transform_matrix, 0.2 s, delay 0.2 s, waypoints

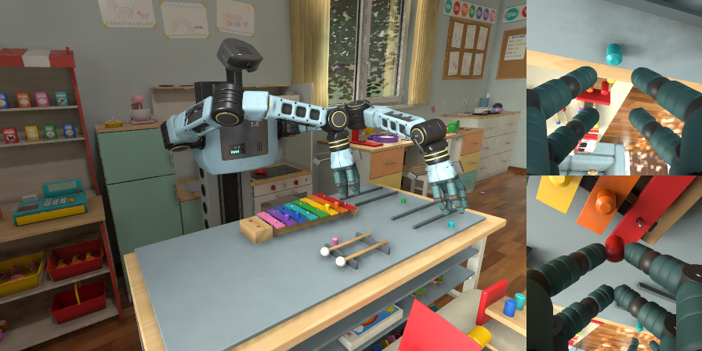R 486 162 98, 23 14 -96, -54 84 -1, 10, tips 18 -13 130, 19 14 131, -19 6 128, -19 -7 128. L 687 355 70, 39 11 -92, -26 96 0, 24, tips 18 20 131, 19 -20 131, -19 -20 131, -19 20 131. Base. Camera 1058 -470 390, -83 48 -27, 51 86 -4
right matrix: -0.812 -0.536 0.230 0.486 -0.518 0.844 0.136 0.162 -0.267 -0.008 -0.964 0.098; gripper: 0.010; thumb: 0.018 -0.013 0.130; index: 0.019 0.014 0.131; middle: -0.019 0.006 0.128; ring: -0.019 -0.007 0.128
left matrix: -0.883 -0.264 0.387 0.687 -0.241 0.964 0.109 0.355 -0.403 0.003 -0.915 0.070; gripper: 0.024; thumb: 0.018 0.020 0.131; index: 0.019 -0.020 0.131; middle: -0.019 -0.020 0.131; ring: -0.019 0.020 0.131
base: 0.000 0.000 0.000

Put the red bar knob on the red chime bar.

right matrix: -0.705 -0.681 0.200 0.471 -0.658 0.732 0.175 0.181 -0.266 -0.008 -0.964 0.091; gripper: 0.000; thumb: 0.018 -0.007 0.128; index: 0.019 0.006 0.128; middle: -0.019 0.004 0.127; ring: -0.019 -0.004 0.127
left matrix: -0.883 -0.264 0.388 0.687 -0.241 0.964 0.109 0.356 -0.403 0.003 -0.915 0.070; gripper: 0.023; ring: -0.019 0.020 0.132
